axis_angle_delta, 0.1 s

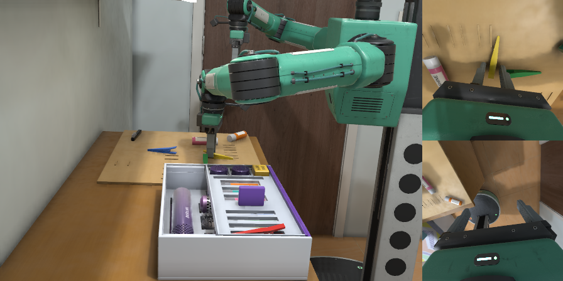R 458 -253 242, 0 0 -100, 0 -100 0, 110. L 486 181 28, 0 0 -100, 2 100 0, 32. Base. Camera 338 1508 448, 11 -95 -28, -99 -12 5

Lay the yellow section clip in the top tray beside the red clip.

right position: 0.0 0.0 0.0
left position: 0.0 0.0 0.0; gripper: 1.1
base: 0.0 0.0 0.0
